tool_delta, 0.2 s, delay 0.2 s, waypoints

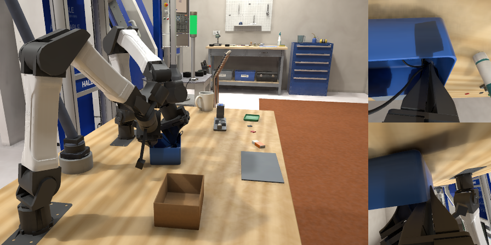R -109 370 960, 0 59 81, -100 1 -1, 3. L -44 389 1044, 40 91 8, 17 -16 97, 1. Camera 422, 0 29 96, 100 0 0

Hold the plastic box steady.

R500500500500500500498 L486495472508490515499
